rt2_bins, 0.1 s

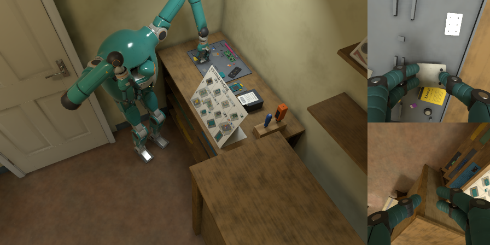R 391 -256 1236, 26 2 -97, -23 97 -4, 22, tips 0 -20 145, 12 19 146, -12 19 147. L 180 510 865, 0 0 -100, -24 -97 0, 29, tips 0 24 146, 12 -22 147, -12 -22 147. Base. Camera 1195 -707 2275, -42 40 -82, 73 69 -3

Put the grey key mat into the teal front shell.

0 128 128 128 128 128 128 210 128 128 128 128 128 128 128 128 128 128 128 130 128 128 128 227 128 128 128 128 128 128 128 128 128 128 128 128
